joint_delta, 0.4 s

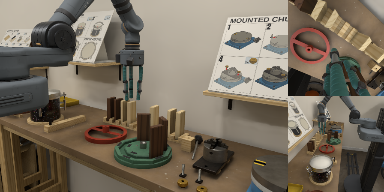R joints 6 -2 32 111 -12 44 -91, 563 -45 178, -1 -1 -100, 97 -23 -1, 42. Torso joints 877. Base. Camera -251 -704 414, 79 58 -22, 59 -81 1

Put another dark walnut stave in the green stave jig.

R386551562380489571961500
